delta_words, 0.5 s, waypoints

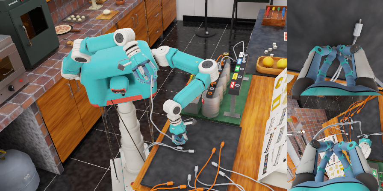R -44 659 984, 42 74 -53, 17 51 85, 6, tips 0 -14 121, 5 0 115, 0 5 116, -15 0 121. L 75 1100 1065, 16 98 -10, 66 -18 -73, 7, tips 0 14 122, 5 0 116, 0 -6 117, -15 0 122. Base. Camera 1138, -7 59 80, 99 11 0

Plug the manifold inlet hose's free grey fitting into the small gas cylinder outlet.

R right 0 close 6t501523484i481500485m500480484r532497475 L near 1 close 7t500470474i470500467m500531467r542500457 B500500500
